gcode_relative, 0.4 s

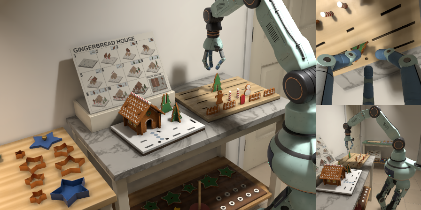R 376 -405 1031, 0 1 -100, 99 -13 0, 30, tips 0 -23 146, 20 11 146, -20 12 147. Camera 101 1226 1628, 30 -85 -44, -95 -31 -5

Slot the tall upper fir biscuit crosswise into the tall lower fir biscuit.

G91 G1 X-12.2 Y-36.5 Z-20.3 A-0.2 B-0.4 C-4.3 S29.7
